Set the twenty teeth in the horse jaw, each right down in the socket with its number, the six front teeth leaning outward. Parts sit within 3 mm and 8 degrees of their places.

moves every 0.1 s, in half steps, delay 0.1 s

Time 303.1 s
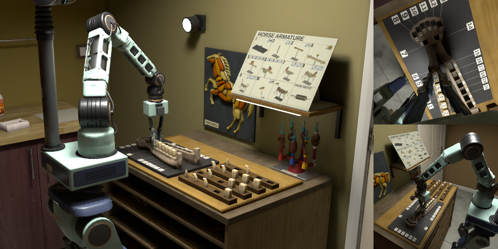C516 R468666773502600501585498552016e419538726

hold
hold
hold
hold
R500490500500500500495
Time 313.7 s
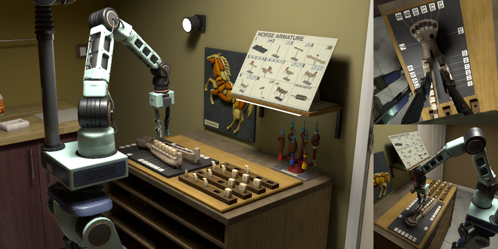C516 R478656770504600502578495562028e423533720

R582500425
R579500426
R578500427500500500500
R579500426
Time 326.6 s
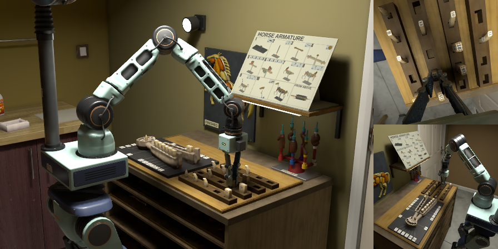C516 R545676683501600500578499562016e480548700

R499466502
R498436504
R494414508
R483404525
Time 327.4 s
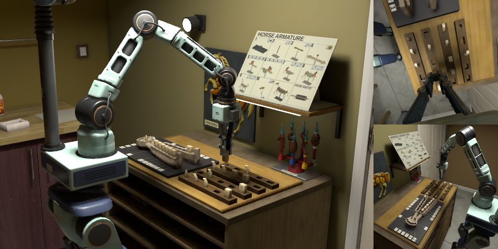C516 R537649695502600500577499564016e462534701

R442490594502496501500
R441498596502496501500
R441500596500496500500
R443502597500496500500
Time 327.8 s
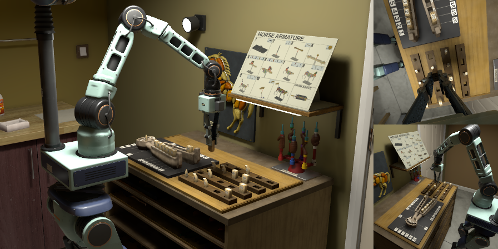C516 R525646716501600500575499566016e451530704

R442502594501496503500
R442500594502496501500
R441500596500496500500
R442504594500494500500
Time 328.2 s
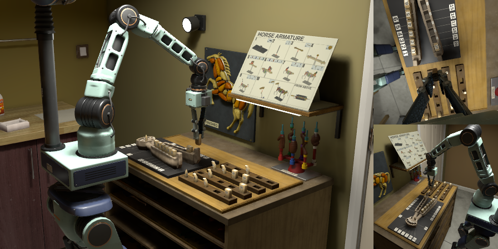C516 R512647738502600500573499568016e443530709

R446510591e472512533
R455518578
R464530560502498501500
R481544533
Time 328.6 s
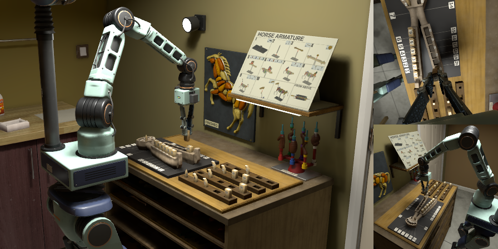C516 R501650756501600500571499570016e437532716

R495552511
R499542502
R501526498
R498510499
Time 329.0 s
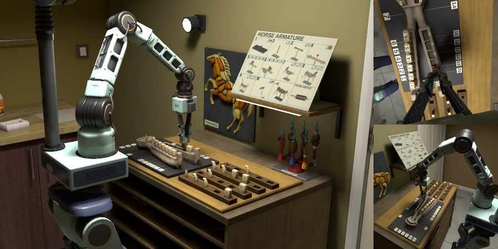C516 R500659759501600500571499571016e439536721

R500504500
hold
hold
R501504498
R501512498
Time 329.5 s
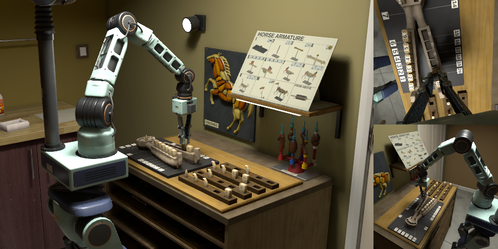C516 R500660759501600501571499571016e439537722

R500520500
R500524500
R500522500
R500518500
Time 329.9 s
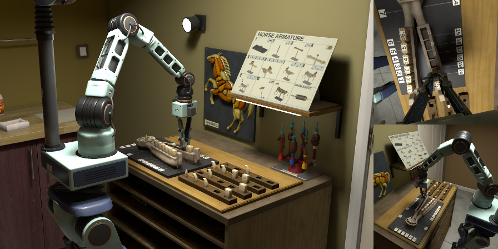C516 R500664759501600500571499571016e440538723

R500510500
hold
hold
R500500500
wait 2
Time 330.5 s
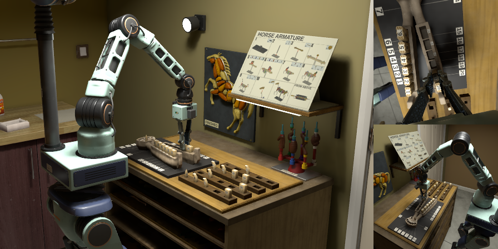C516 R500666759501600501571499571016e441539724

hold
R500500500500500500512
hold
hold
hold
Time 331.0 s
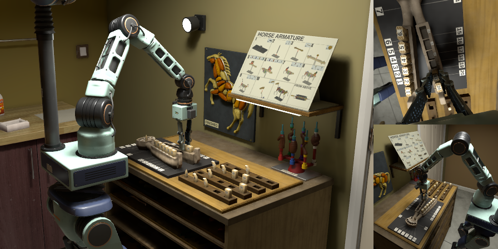C516 R500666759501600501571499571028e441539724

hold
hold
R500488500
R500474500
R505462494
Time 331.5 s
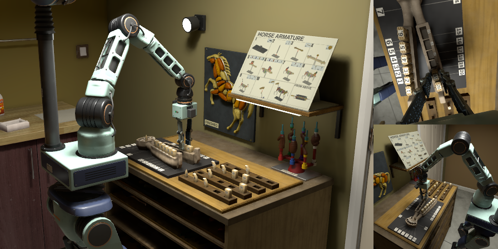C516 R500665759501600501571499571028e441539724

R515458483
R537466461498502499500
R559478440
R570490430500504500500
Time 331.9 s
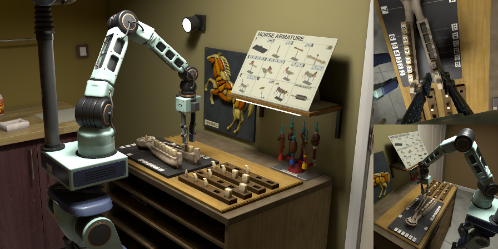C516 R505657753502600500571499570028e440535719

R576496424500506500500
R576498424500506500500
R578500425500506500500
R576500424500506500500
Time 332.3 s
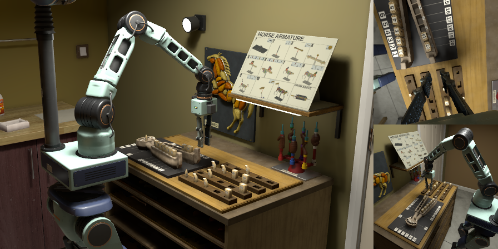C516 R522655736501600500574499567028e450536715

R577500422500504500500
R577502422500504500500
R575508426500506500500
R570522432498506499500
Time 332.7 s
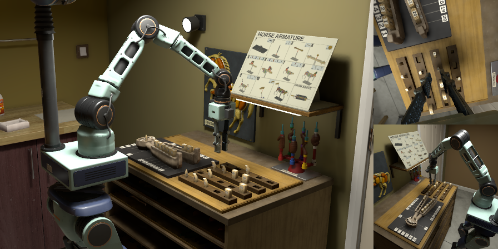C516 R536656721501600500576499565028e462539711

R558536442498504499500
R539548461
R520550478501502498500
R505540494
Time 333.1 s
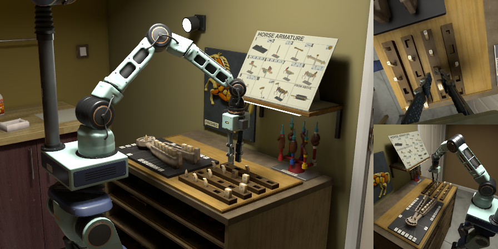C516 R549664708500600500578500562028e474546708

R501524498
hold
hold
hold
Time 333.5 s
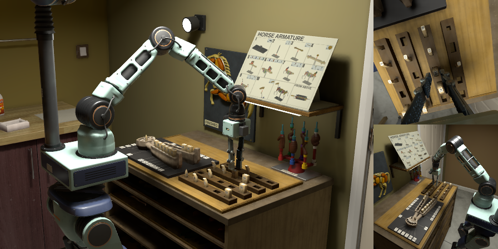C516 R550669707501600500579499562028e476549708

R500500500
R500504500
R502518501
R501532503
R502532501
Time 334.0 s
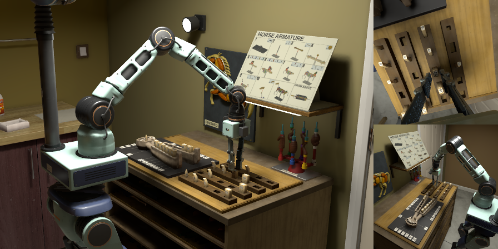C516 R550671707501600500579499562028e477550709

R501526498
R500514500
Re498504508
hold
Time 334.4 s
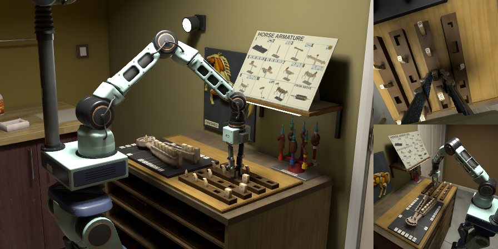C516 R550676707501600500579499562028e479553709

R500500500500500500472
hold
hold
hold
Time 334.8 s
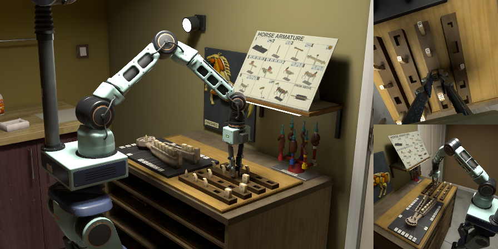C516 R550676707501600500579499562017e479553710

hold
hold
hold
hold
R500486500
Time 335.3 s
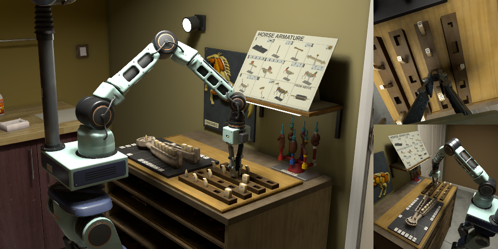C516 R550676707501600500579499562016e479553710

R500468500
R496444503
R495422506
R483410516499498502500
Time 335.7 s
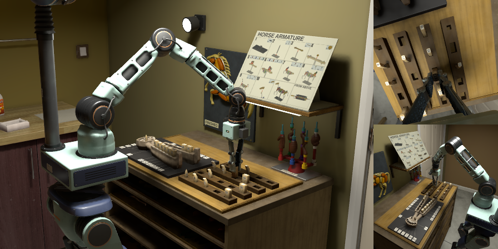C516 R550669707501600500579499562016e476549709

R470410530499496502500
R453428546500496500500
R438446561500496500500
R430470568500496500500
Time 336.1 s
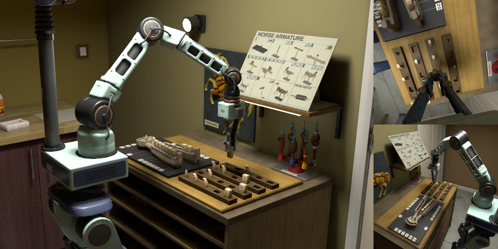C516 R543651714501600501577498564016e464539708

R429488572499496502500
R425496574499496502500
R428500574502496501500
R427500575502496501500
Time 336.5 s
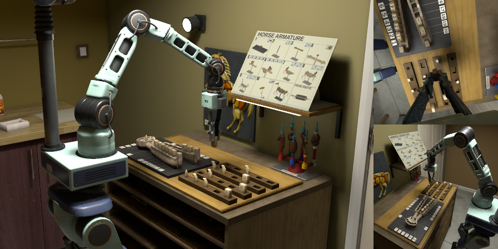C516 R530646728502600500575499566016e452534710

R426500573500496500500
R425500574500496500500
R427502575502496501500
R428506574502496501500e460500518
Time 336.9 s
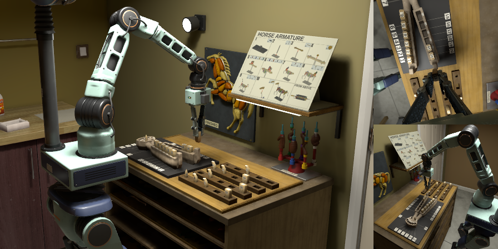C516 R512646746502600501573498568016e442531712

R433510567500496500500
R443522557
R459536542
R479546521502500501500
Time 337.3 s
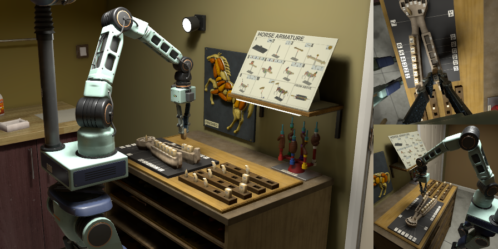C516 R497649761502600501571498570016e435532717

R495548506
R500536500
R501522498
R501510498
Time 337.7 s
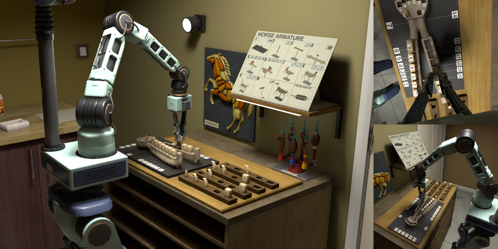C516 R494659764502600501571498570016e436536722

hold
R500500500
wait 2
R500504500
R500512500
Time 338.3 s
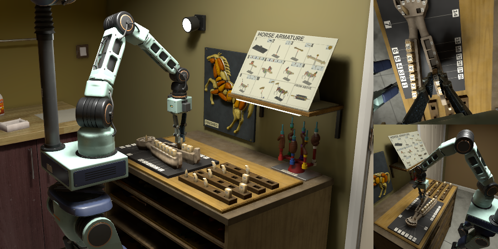C516 R494660764502600501571498570016e436536722

R500520500
R500526500
R500524500
R500518500501498498500
